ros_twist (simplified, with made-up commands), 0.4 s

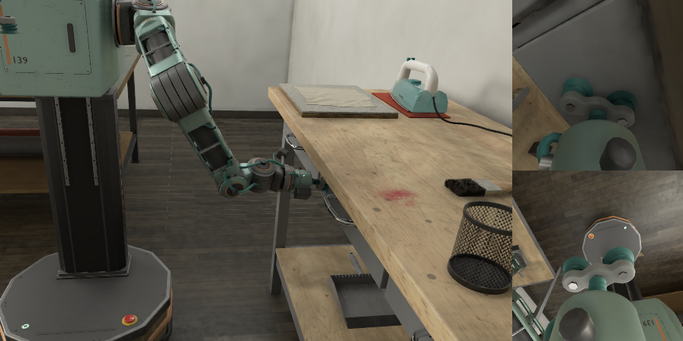R 459 18 1156, 0 0 -100, 0 -100 0, 40. L 316 697 796, -1 99 -14, 63 11 77, 40. Camera 1273 333 1264, -90 16 -40, 15 99 6

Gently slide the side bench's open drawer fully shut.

right_twist: {linear: {x: 0.000, y: 0.000, z: 0.000}, angular: {x: 0.00, y: 0.00, z: 0.00}}
right_gripper: {position: 0.040}
left_twist: {linear: {x: -0.001, y: -0.134, z: -0.001}, angular: {x: 0.00, y: 0.00, z: 0.00}}
left_gripper: {position: 0.040}
